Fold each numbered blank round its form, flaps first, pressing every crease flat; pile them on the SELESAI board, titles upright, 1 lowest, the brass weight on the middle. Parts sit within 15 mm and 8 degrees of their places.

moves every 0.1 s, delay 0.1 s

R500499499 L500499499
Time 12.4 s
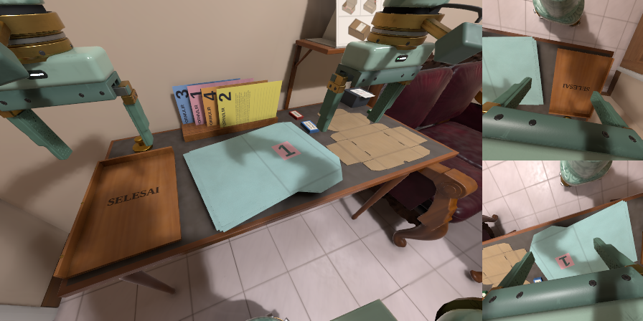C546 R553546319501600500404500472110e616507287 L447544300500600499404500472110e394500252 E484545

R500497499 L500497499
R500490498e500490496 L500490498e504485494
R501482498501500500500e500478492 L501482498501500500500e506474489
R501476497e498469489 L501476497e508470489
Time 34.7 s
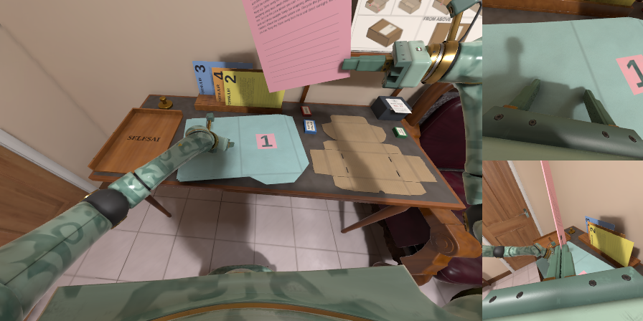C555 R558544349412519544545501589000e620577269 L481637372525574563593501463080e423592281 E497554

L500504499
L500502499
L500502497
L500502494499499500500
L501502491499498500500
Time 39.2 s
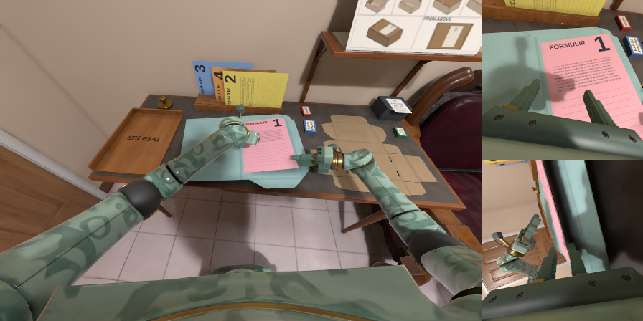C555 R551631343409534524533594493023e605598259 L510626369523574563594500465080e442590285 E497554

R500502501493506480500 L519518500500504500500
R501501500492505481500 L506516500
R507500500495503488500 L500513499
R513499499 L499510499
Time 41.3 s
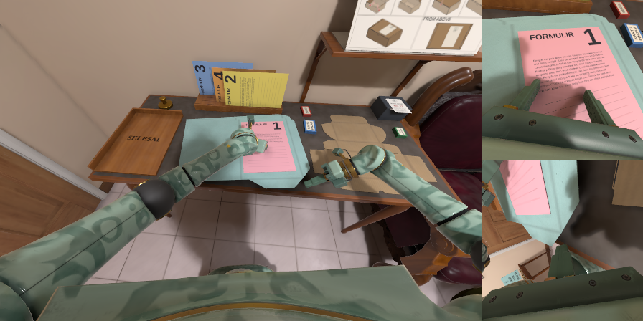C555 R561637319426567494566574510000e621585254 L517637370526573563592501461080e451589286 E497554

hold
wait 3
R500501501
hold
hold
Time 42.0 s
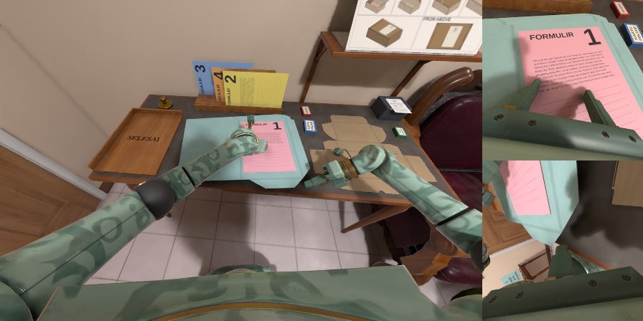C555 R561637319426567494566574510000e621585254 L517636370526573563592501461080e451589286 E497554

hold
R495508499 L499506500
R490516498 L499505500
R484512498e490512499
R480503499
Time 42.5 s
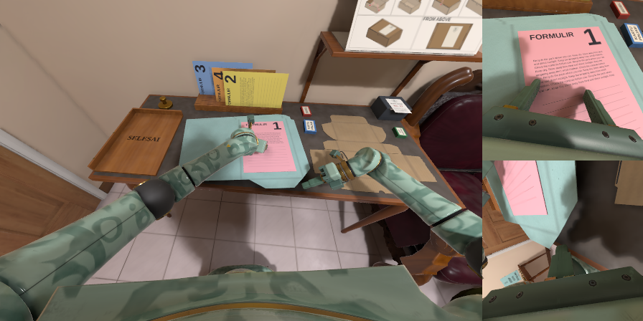C555 R558641318426567494566574510000e620587255 L517636370526574563592501461080e451589286 E497554

R485497499
R494494500
R498489503 L500505499
R498485506
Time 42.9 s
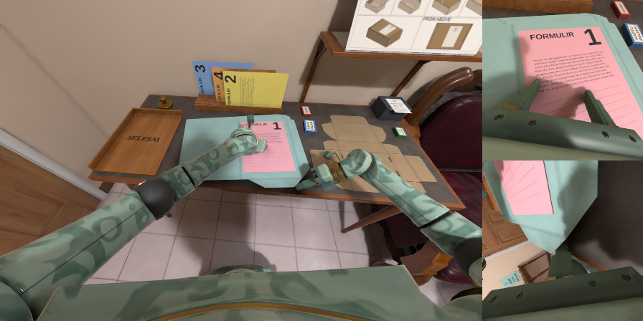C555 R553640318426567494566574510000e618589254 L517637370525574563592501461080e451589286 E497554

R496484511
R493485514
R488490513
R484495512
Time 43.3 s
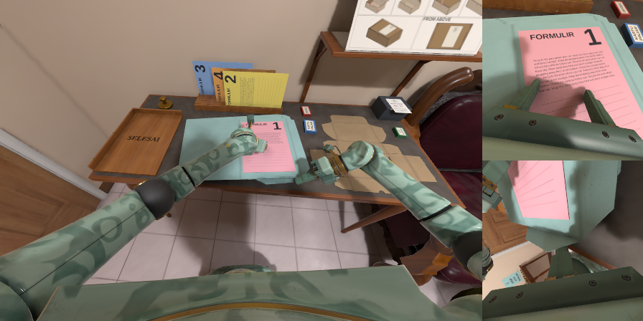C555 R551634322426567494566574510000e617588258 L517637370525574563592501461080e451589286 E497554

R489499511
R496502511
R499509507 L500507499
R500515503 L500509499
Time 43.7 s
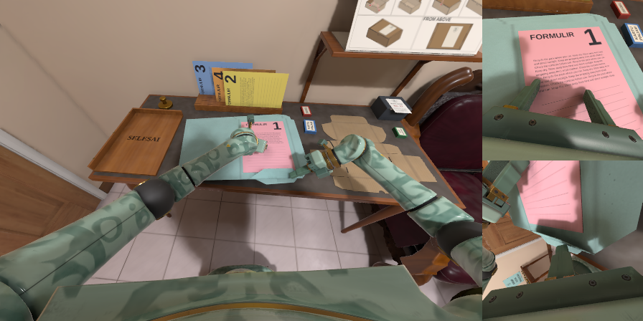C555 R547633326426567494566574510000e614589263 L517637370525574563592501461080e451589286 E497554

R500516501 L500511499
R500516500 L500512499
R500516500 L500513499
hold
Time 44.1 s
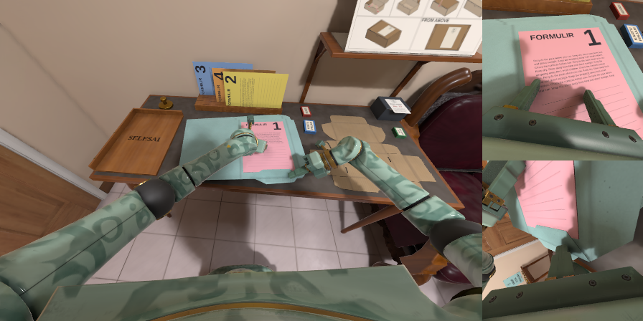C555 R547637328425566495565575511000e612590265 L517637371526573564592501461080e451589287 E497554

hold
hold
hold
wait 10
R500499500 L500509499
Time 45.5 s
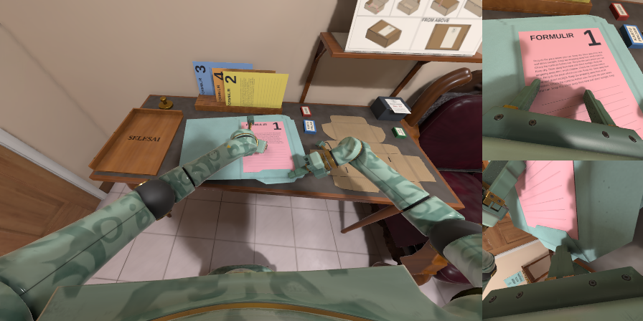C555 R547637328424565495564576511000e613590265 L517637371526572564592501461080e451589287 E497554

R504485501499502497500 L500505499
R521484506499511498500
R540493511499518499500e514494479
R549501514499513500500e511494487
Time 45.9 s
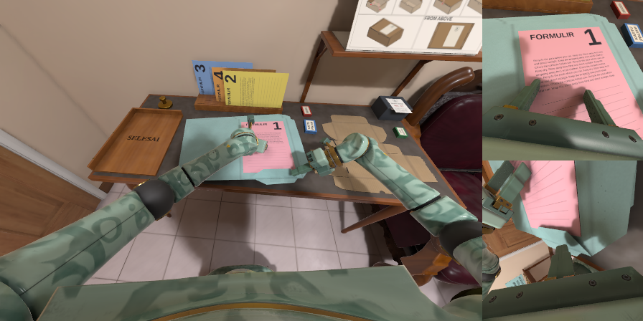C555 R551632328426567499567574505000e616588261 L517636369526574563592501461080e451589285 E497554

R548505514
R538510511500501500500
R525516506
R511520502
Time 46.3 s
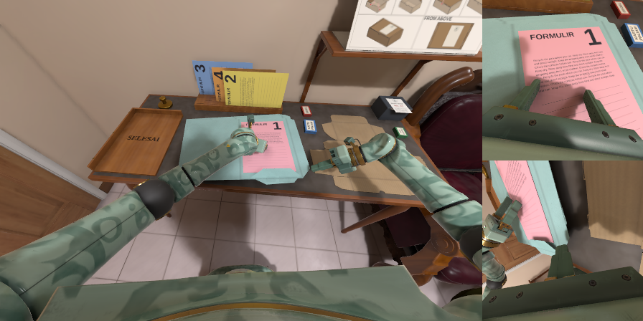C555 R570634334426567507567574497000e619585259 L517636369525574563592501461080e450589285 E497554

R500520501
R488513500
R481505500
R485499499
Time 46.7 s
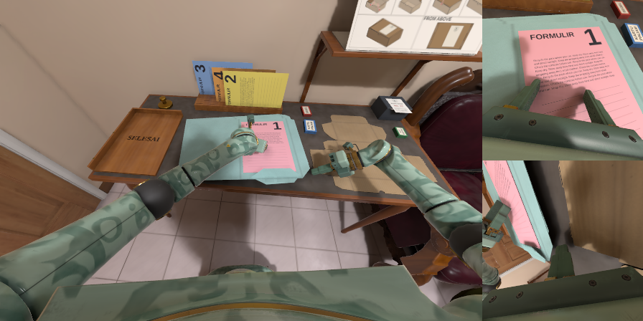C555 R571641335426567508567574497000e617587261 L517636369525574563592501461080e451589286 E497554

R494494500
R497489500
R494485501
R489485503
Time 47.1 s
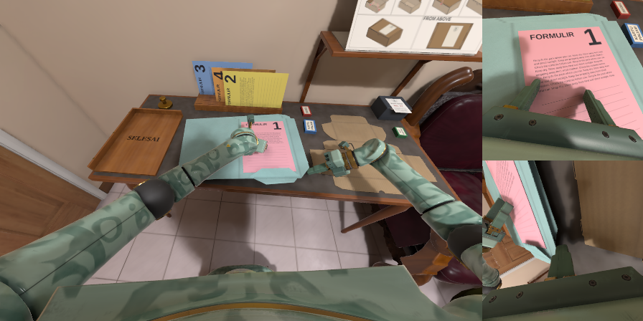C555 R567639334426567508567574497000e617587260 L517636369525574563592501461080e450589286 E497554

R486486507
R486490518
R486495526
R486500518
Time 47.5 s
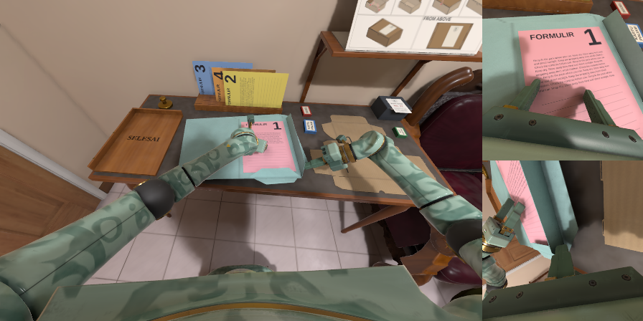C555 R562633338426567507567574497000e616586264 L517636370525574563592501461080e451589286 E497554

R487504506
R491510501
R496515500
R500516500
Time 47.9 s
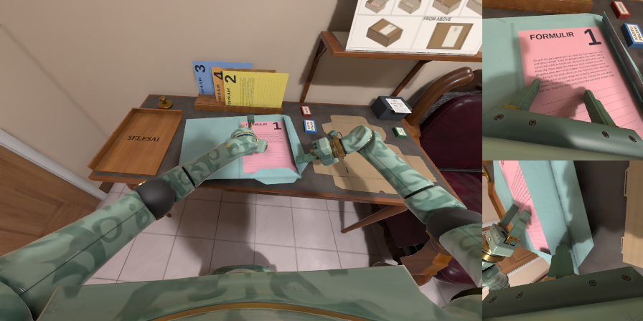C555 R556634343426567507567574497000e611588269 L517636370525574563592501461080e451589286 E497554

R502518500
R502516500 L499505500
hold
R502515499
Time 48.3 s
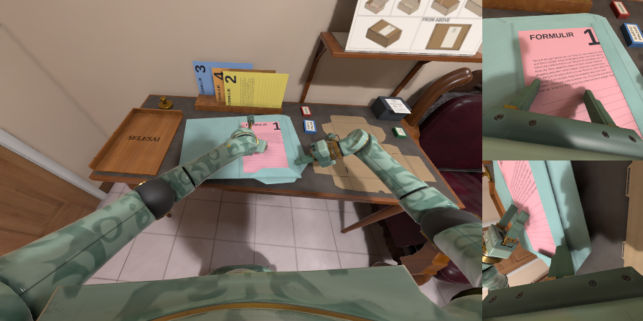C555 R556636344424565508565576497000e610589270 L517637370526573563592501461080e451589286 E497554

hold
hold
R502502500e500501498
R502492500 L500503501
R502491500 L499495501
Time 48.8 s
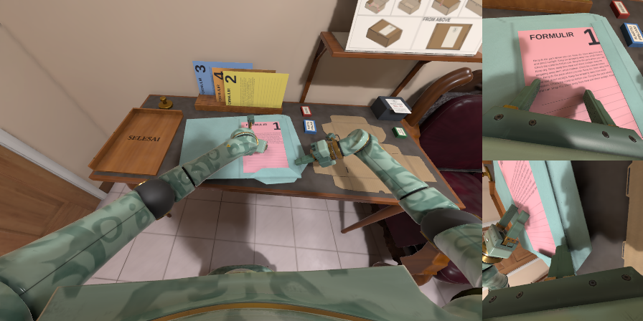C555 R556636343425566508566575497000e610589269 L517636369526574563592501461080e451589286 E497554

R501494500 L496487500
L482487500e483504498
L466496499e471508494
L459501499e465507493
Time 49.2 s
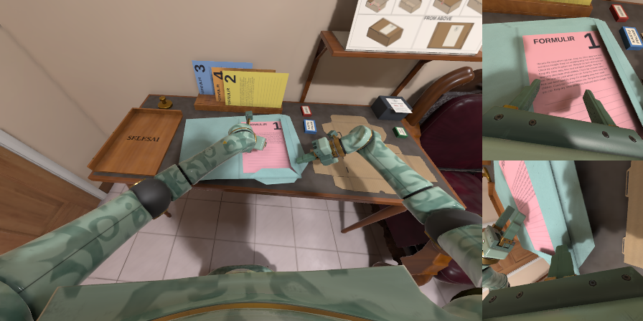C555 R556633343426567508567574497000e611588268 L513632369526574562592500461080e447590285 E497554

L459500499e465505493
R500500499 L459501499
L459501499
L459501499
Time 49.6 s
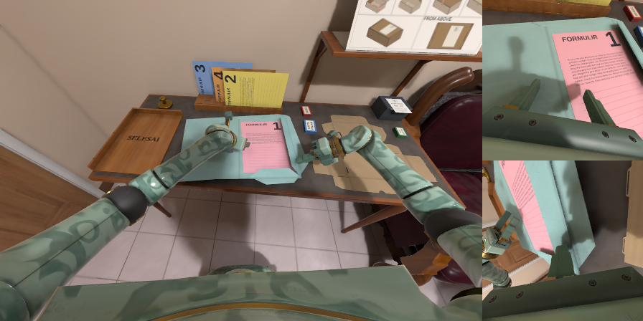C555 R556634343426567508567574497000e611588268 L495633369526574562592500461080e431593282 E497554

R502500502 L462502499
R511501516498505500500 L477506500
R518503529497509500500 L493510500
R514508522498507500500 L500513500
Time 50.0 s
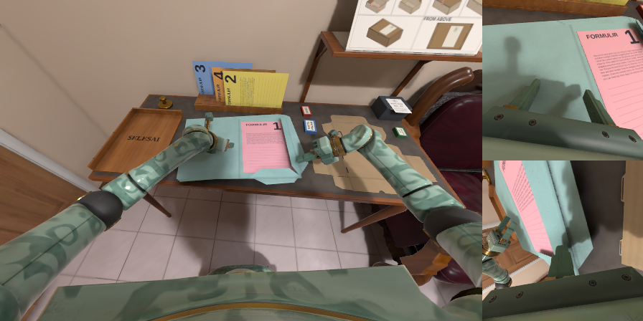C555 R559634346426567509567574494000e611588270 L481634368526574562592500461080e420592279 E497554

R506512507500503500500 L500512499
R501509500 L498508495
L496508490499500500500
L493508485
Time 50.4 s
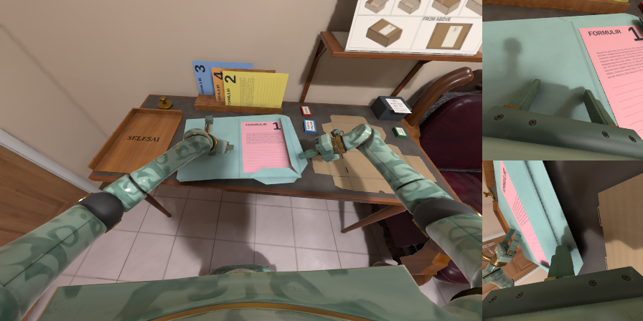C555 R562637352426567513566575489000e607588274 L480637369526573563592501461080e420593279 E497554

L491508482
L491508483
L493508486
L496508492e498505493
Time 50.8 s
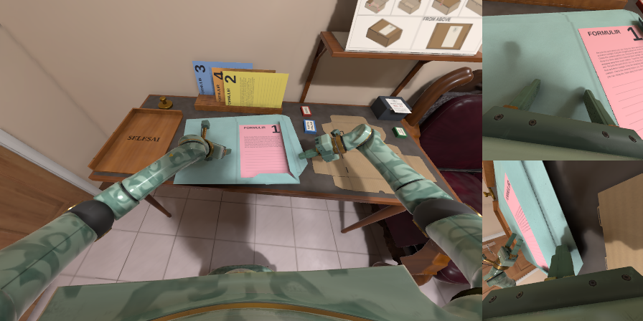C555 R562637352426567513566575489000e608588274 L477637362526573563592501461080e415595274 E497554

R500501500 L497507496
R500492500 L498498498
R498484500 L498490495498499500484
R484482497 L498488481502499498500
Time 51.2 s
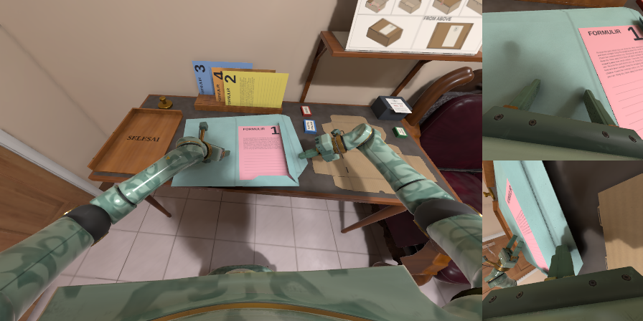C555 R562636351427567513566574489000e608587273 L476637360526574562592501461080e413595272 E497554

R471489494 L497494465505498497468
R476501496 L497498457507498497500
R489512499 L497498457508499497484
R497521500 L498499457508499497500e486512458
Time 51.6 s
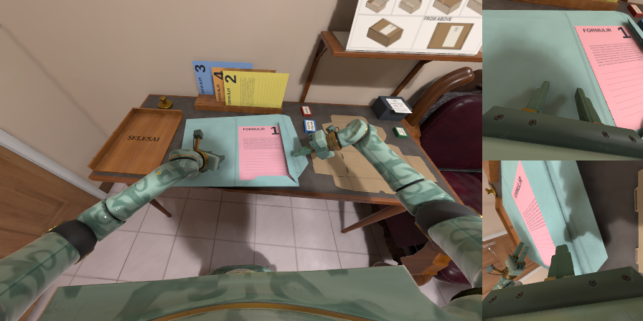C555 R553632350427567513566574489000e608588273 L476633347527569568593500463048e407599262 E497554

R500524499 L498499457508498497484e489511456
R501519499 L497499457508498497500e489507456
L497499459507499497484e490504456
L498500460507499497500e491502455
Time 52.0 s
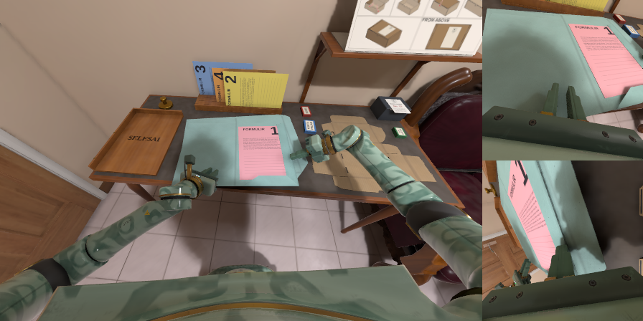C555 R553637351425565513565576490000e606590274 L475633329529558576593500464016e402603244 E497554

L498500462507498498500e492500458
L499500477504499499500e496500474
L501500494e499500491
L501501502500500500500e500500499
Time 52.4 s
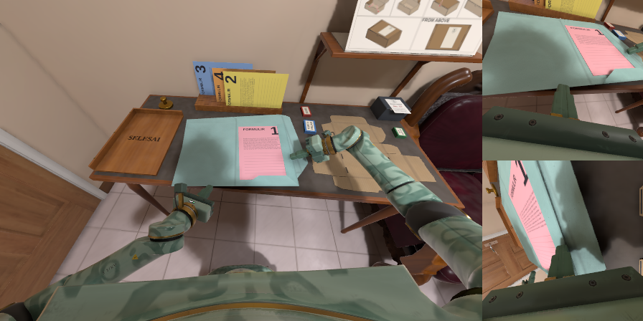C555 R553637351425565513564576490000e606590274 L474632313529550581594500466000e399603228 E497554

L501501502
hold
hold
hold
L501501503
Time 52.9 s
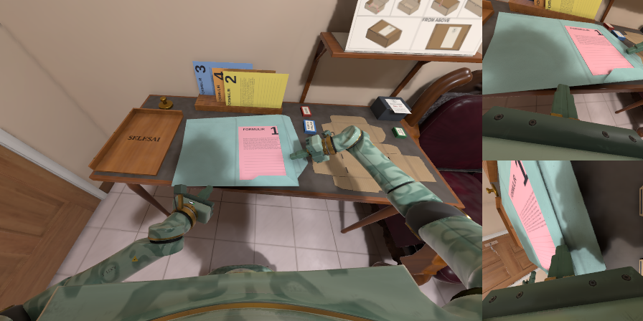C555 R553637351425565513564576490000e605590274 L474632313529550581594500466000e399603228 E497554

L501501504
hold
hold
hold
L496519500500502500500
